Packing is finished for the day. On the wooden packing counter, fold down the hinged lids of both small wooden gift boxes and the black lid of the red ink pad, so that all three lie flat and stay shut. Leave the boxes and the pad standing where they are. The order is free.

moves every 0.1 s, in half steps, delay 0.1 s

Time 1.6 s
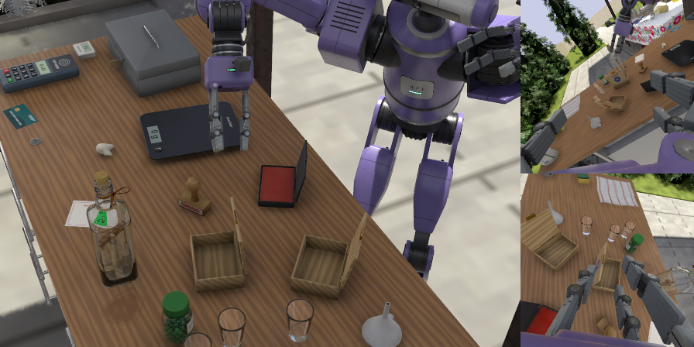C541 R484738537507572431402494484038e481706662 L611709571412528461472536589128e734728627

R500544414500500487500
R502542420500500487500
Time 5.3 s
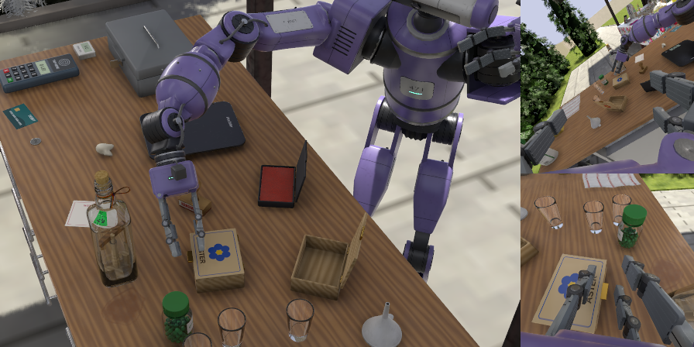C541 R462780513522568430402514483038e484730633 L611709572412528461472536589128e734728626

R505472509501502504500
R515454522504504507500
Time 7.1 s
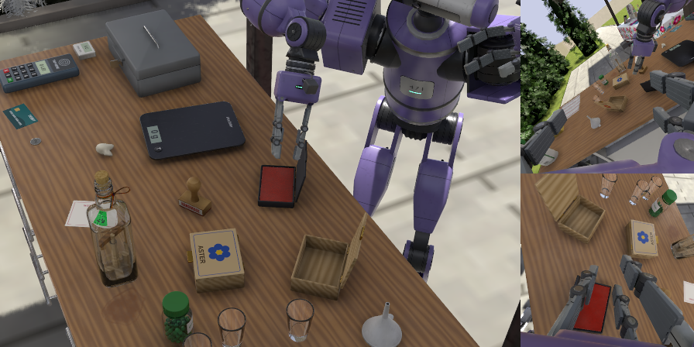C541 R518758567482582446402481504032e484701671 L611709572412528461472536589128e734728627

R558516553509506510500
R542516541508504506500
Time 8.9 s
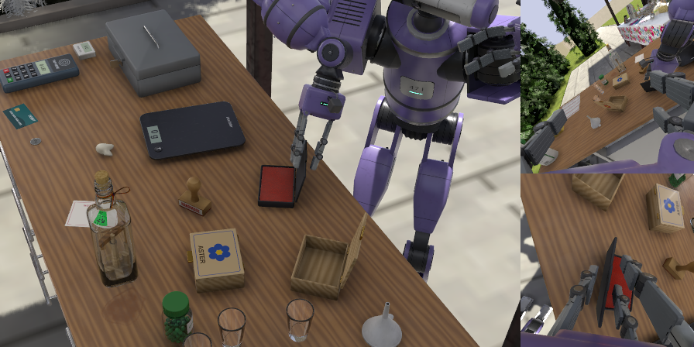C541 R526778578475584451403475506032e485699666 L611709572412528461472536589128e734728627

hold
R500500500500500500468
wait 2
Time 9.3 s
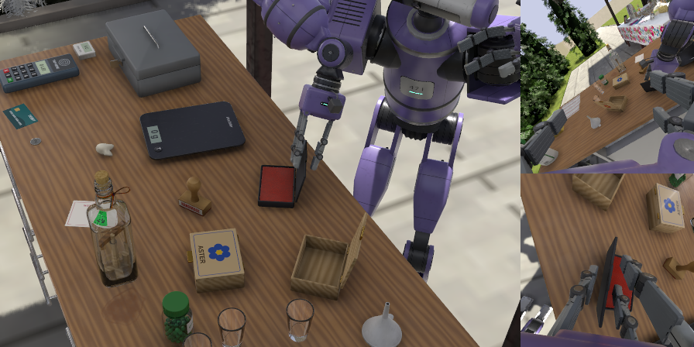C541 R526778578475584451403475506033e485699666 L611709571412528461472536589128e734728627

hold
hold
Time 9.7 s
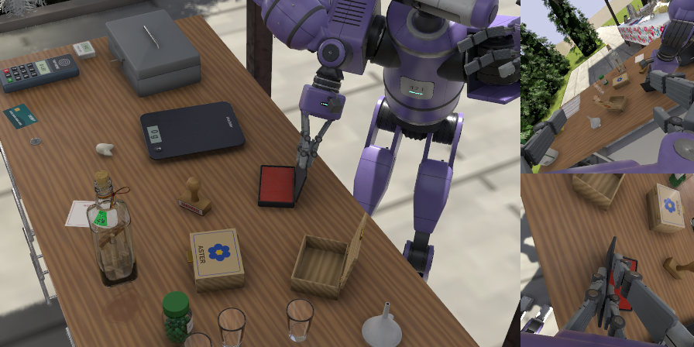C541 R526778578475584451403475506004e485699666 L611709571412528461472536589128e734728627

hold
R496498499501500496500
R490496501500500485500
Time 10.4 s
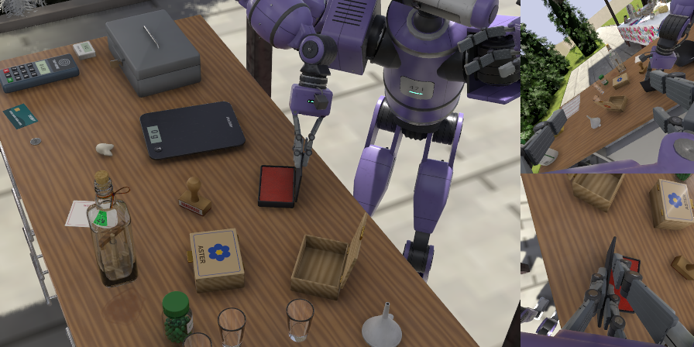C541 R522777579493586450400495507004e476713678 L611709572412528461472536589128e734728627

R479500500496500468500
R477502501496500468500
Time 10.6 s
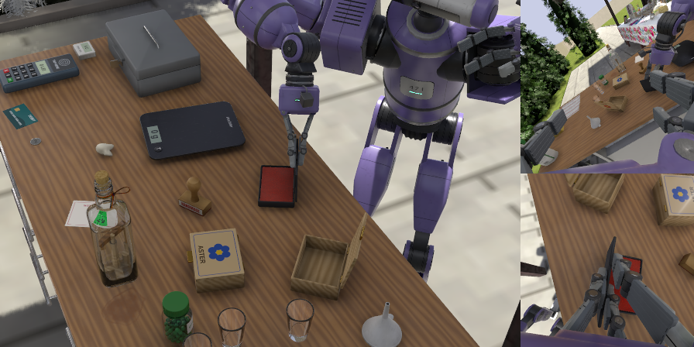C541 R520777579504586450401508506004e473720683 L611709571412528461472536589128e734728627

R480502502497500471500
R482504502499500475500
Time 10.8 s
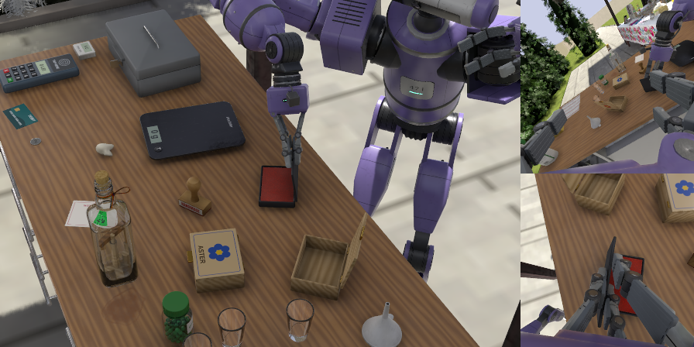C541 R517777579515585449402521506004e471726688 L611709572412528461472536589128e734728627

R489502499499500484500
hold
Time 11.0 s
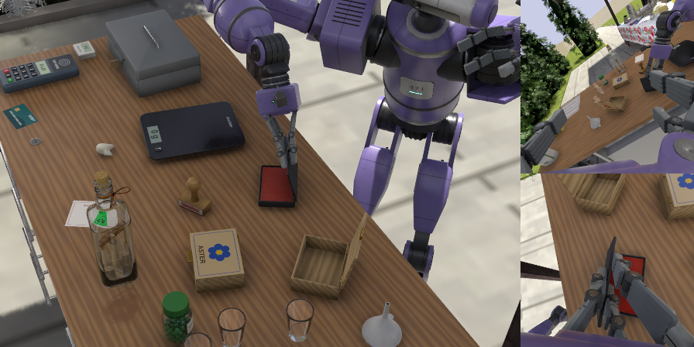C541 R515778579522583448405529506004e471729690 L611709572412528461472536589128e734728627

R500500500
R500500500500500500500
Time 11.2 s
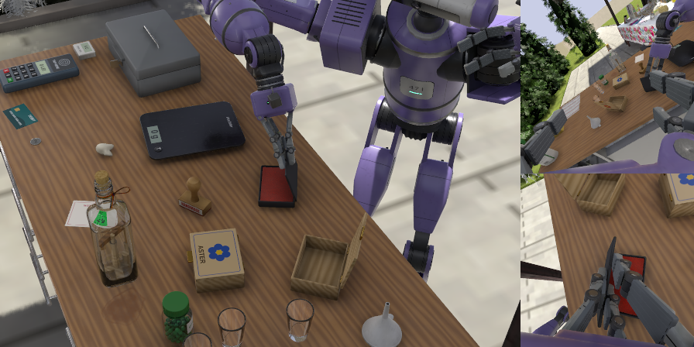C541 R515778579523582448405530506004e471729690 L611709571412528461472536589128e734728627

hold
hold
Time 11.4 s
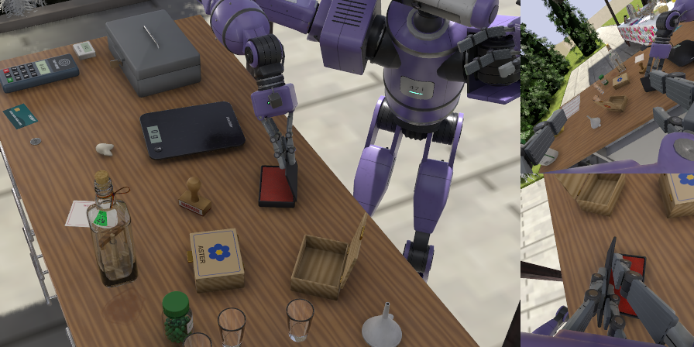C541 R515778579523582448405530506004e471729690 L611709571412528461472536589128e734728627

R500500500500500500526
hold
hold
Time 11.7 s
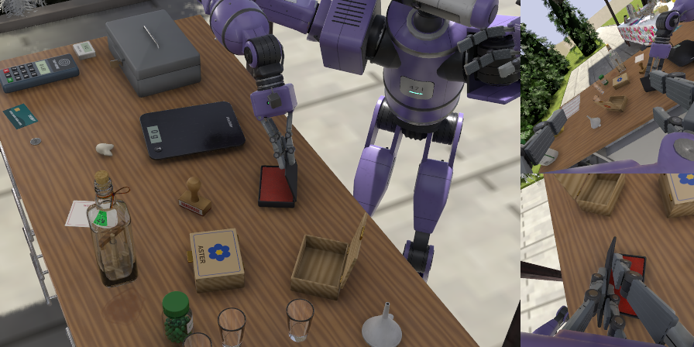C541 R515778579523582448405530506004e471729690 L611709571412528461472536589128e734728627

hold
hold
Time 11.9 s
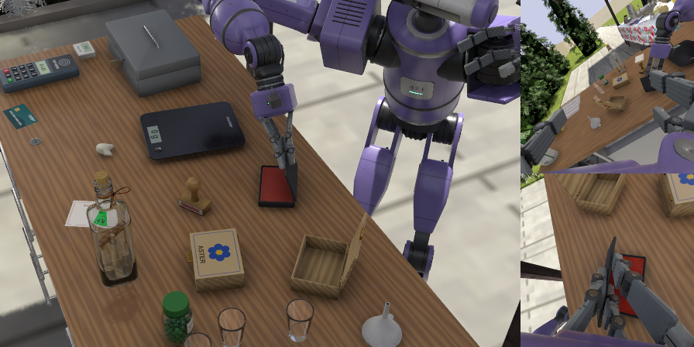C541 R515778579523582448405530506008e471729690 L611709571412528461472536589128e734728627

hold
hold
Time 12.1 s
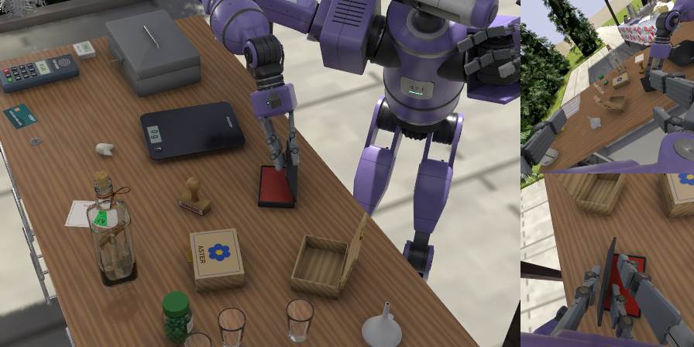C541 R515778579523582448405530506032e471729690 L611709572412528461472536589128e734728627

hold
R496496501501500502500
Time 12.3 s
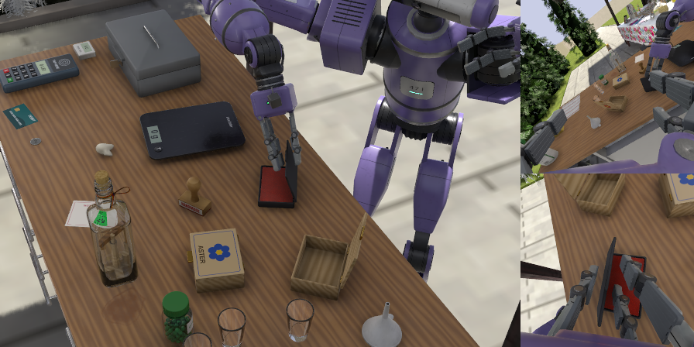C541 R515778579523582448405530506032e471729690 L611709571412528461472536589128e734728627

R487488500500500508500
R481486500501500516500
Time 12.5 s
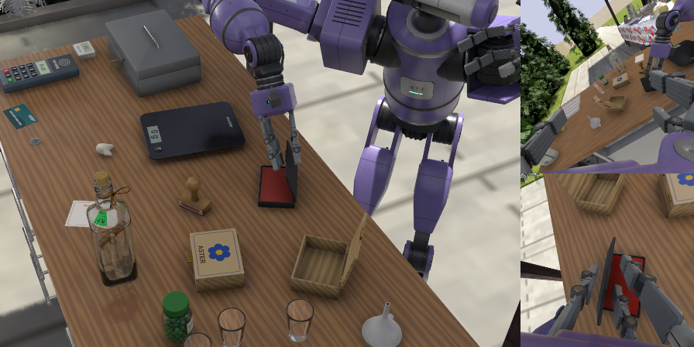C541 R514777579521583448404528506032e471728690 L611709572412528461472536589128e734728627

R481492500502500518500
R479500500503500522500
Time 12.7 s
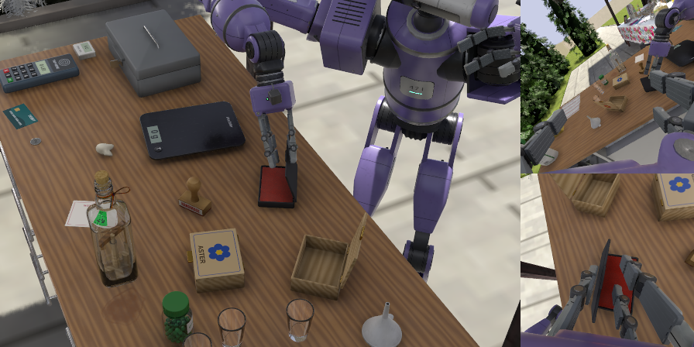C541 R511775579515585449402521506032e471727689 L611709572412528461472536589128e734728627

R475508500503500529500
R473512500502500533500
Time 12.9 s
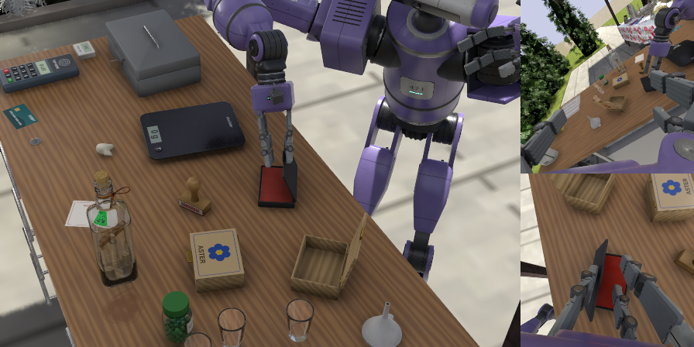C541 R509776579506586450401510506032e471725687 L611709572412528461472536589128e734728627

R473516500502500533500
R475522501502500533500
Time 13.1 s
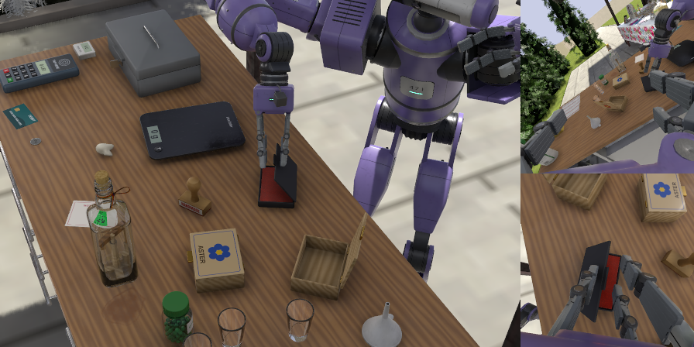C541 R506778579495587450400497506032e472723686 L611709572412528461472536589128e734728627

R475530501501502531500
R480532502502500527500
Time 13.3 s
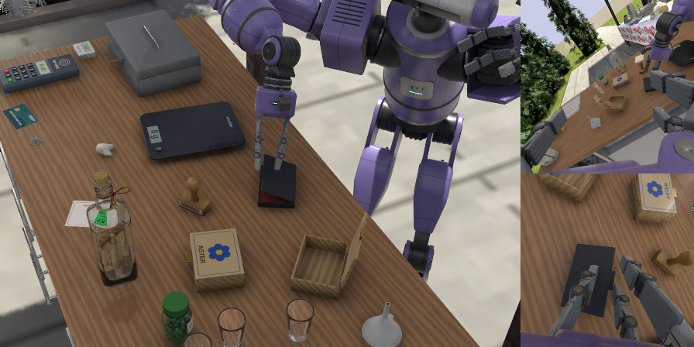C541 R503781579484586451401485506032e473720683 L611709572412528461472536589128e734728627

R486530502502500520500
R492526502500500513500
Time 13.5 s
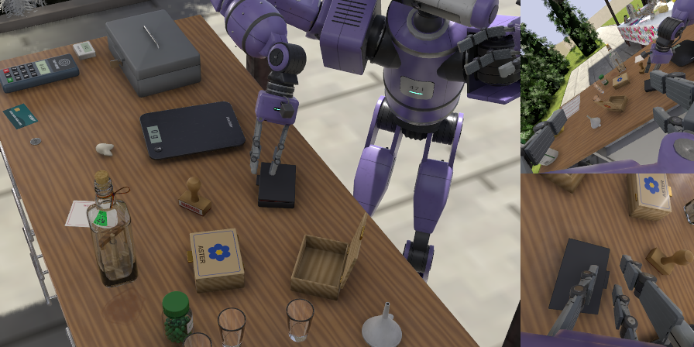C541 R501785579477584452403477506032e474718681 L611709571412528461472536589128e734728627

R496520501500500506500
R498518501
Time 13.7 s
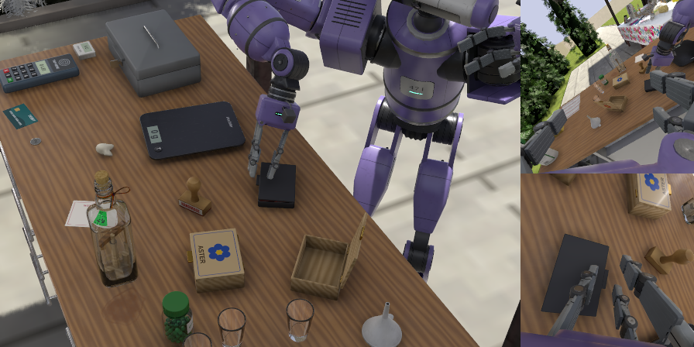C541 R501787579475584451404474506032e474718680 L611709571412528461472536589128e734728627

R497514499
R500512500500500500500
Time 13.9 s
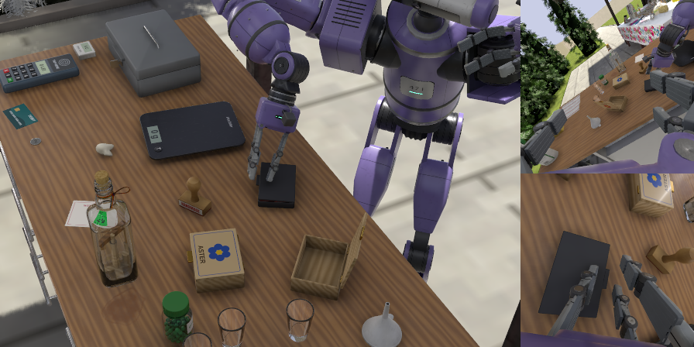C541 R500789579475584451404474506032e474717680 L611709571412528461472536589128e734728627

R500512500
R498512501
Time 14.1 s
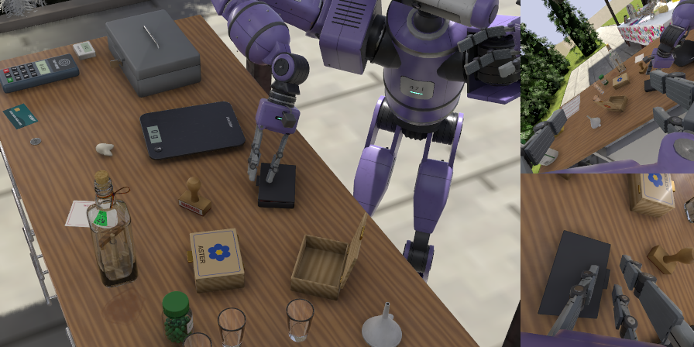C541 R501789579475583451404474506032e474717680 L611709572412528461472536589128e734728627

hold
R496510501
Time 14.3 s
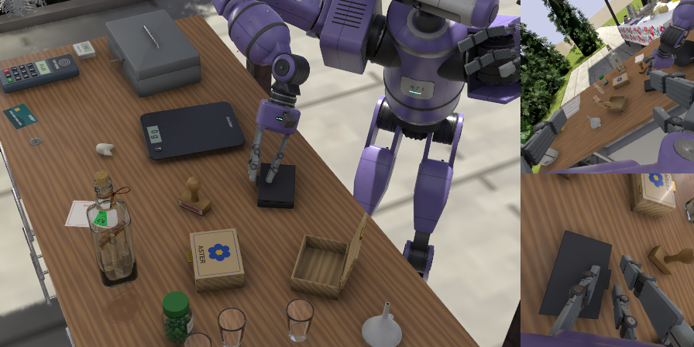C541 R501789579475583451404474506032e474717680 L611709572412528461472536589128e734728627

hold
hold
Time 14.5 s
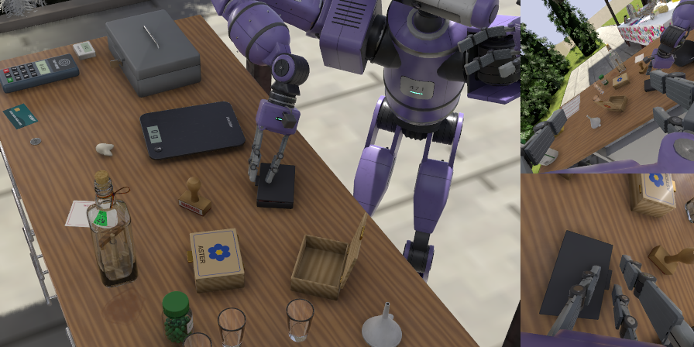C541 R501789579475583451403474506031e474718680 L611709572412528461472536589128e734728627

hold
R496510501
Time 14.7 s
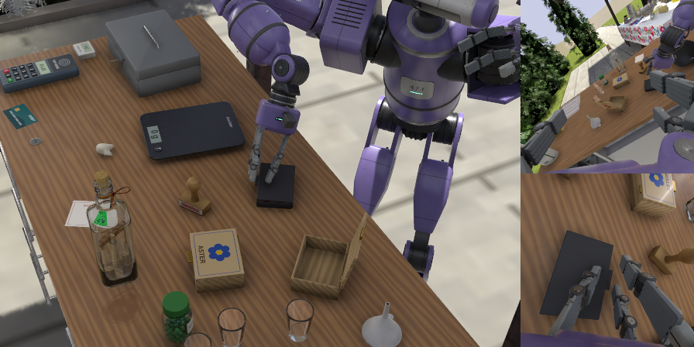C541 R501789579475583451403474506031e474718680 L611709572412528461472536589128e734728627

R496512501
R496514501
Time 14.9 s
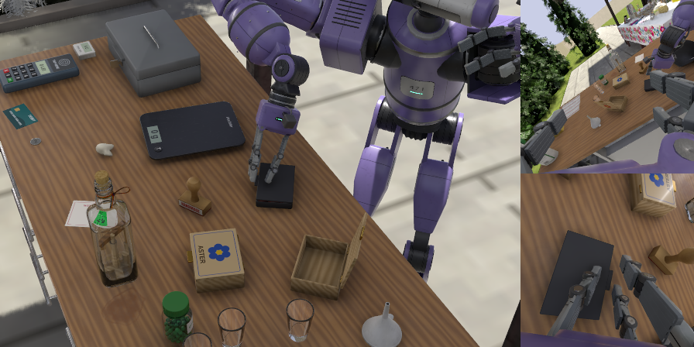C541 R501790579475583451403474506031e474717680 L611709572412528461472536589128e734728627

R496516501
R498516501
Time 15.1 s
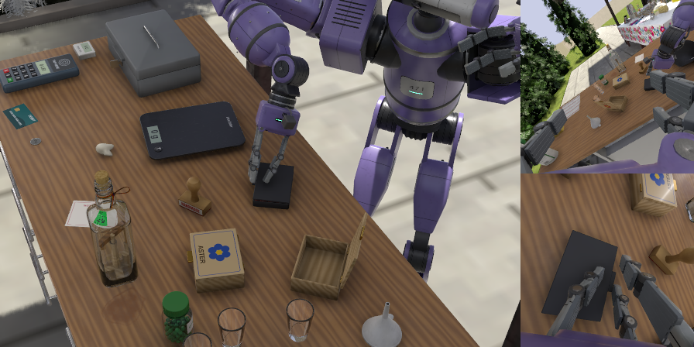C541 R501790579475583451404474506031e474717679 L611709572412528461472536589128e734728627

R496518501
R496520501
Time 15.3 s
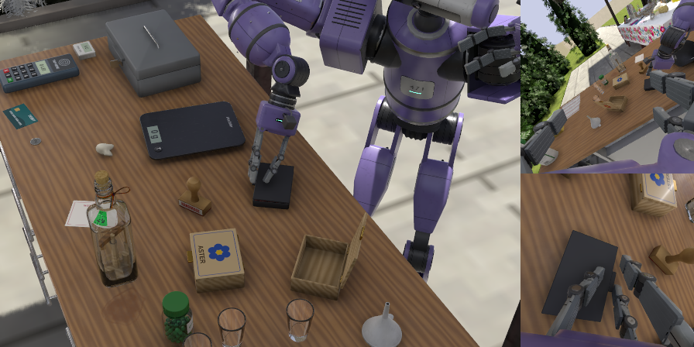C541 R501790579475583450404474506032e474717679 L611709572412528461472536589128e734728627

R496522501
R496524501
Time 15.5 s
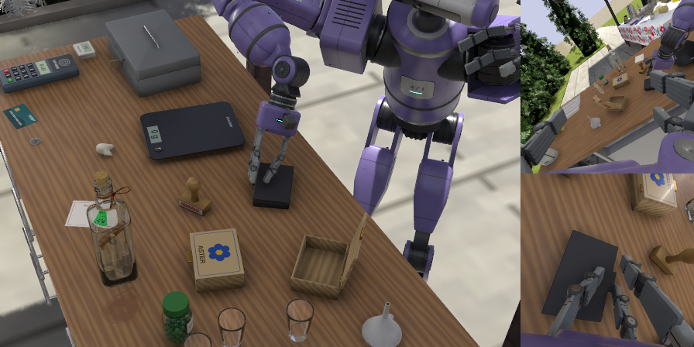C541 R501790579474583450404474506032e474717679 L611709572412528461472536589128e734728627

R496524501504502499497
hold
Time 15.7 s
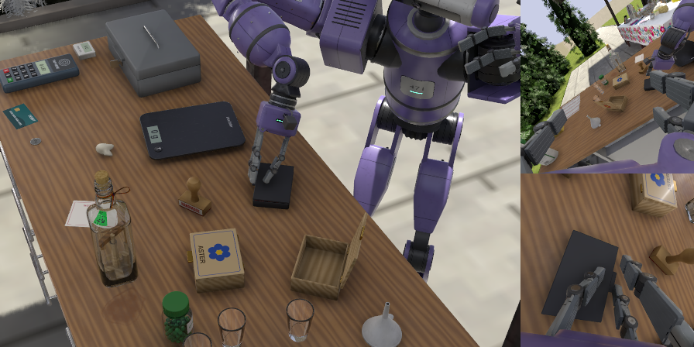C541 R501791579474583450404474506033e474717679 L611709572412528461472536589128e734728627

hold
hold
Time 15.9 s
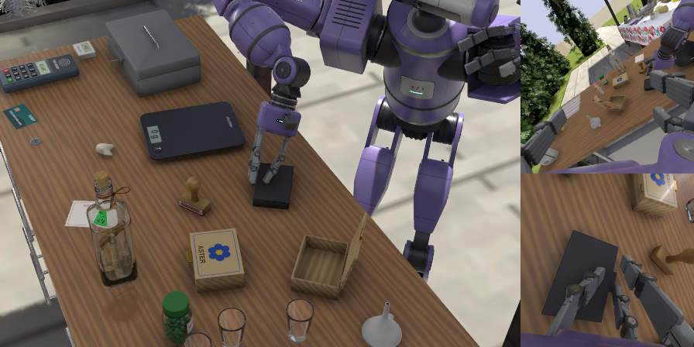C541 R501791579474583450404473506033e474717679 L611709572412528461472536589128e734728627

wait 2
R496506501
R496490501
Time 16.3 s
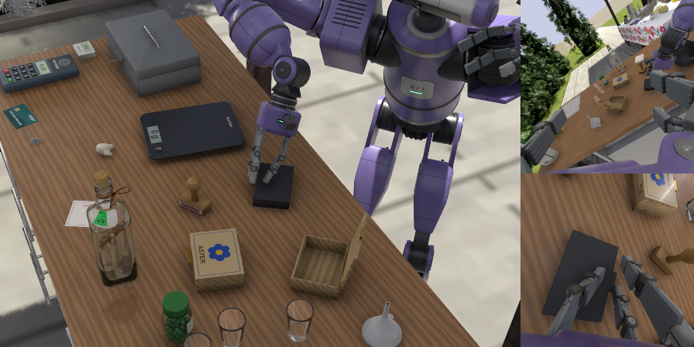C541 R501790579474583450404474506032e474717679 L611709572412528461472536589128e734728627

R501474497501502502500
R512460490497502505500e505486490
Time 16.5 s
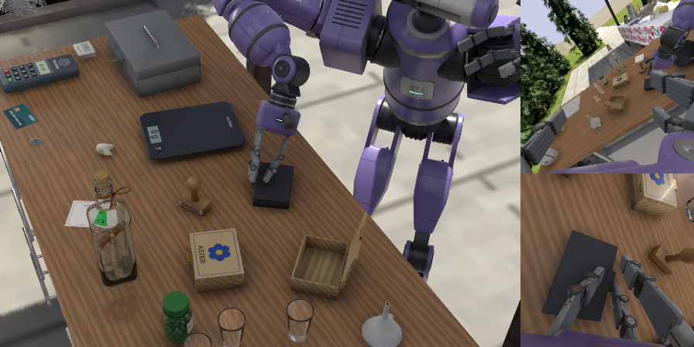C541 R501789579474584452404474506031e474717679 L611709571412528461472536589128e734728627

R523466480495504506500
R521484479497504503500
